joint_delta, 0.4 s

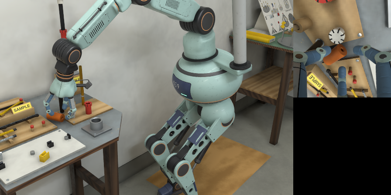R joints -11 49 66 -19 52 -30, 624 67 47, 11 -21 -97, 61 78 -10, 51, tips 0 -33 146, 29 17 147, -29 17 146. Torso joints 196. Camera 934 1225 669, -45 -78 -44, -86 50 0

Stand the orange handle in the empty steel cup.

R506524495496480501501t500500500i501500500m500500500
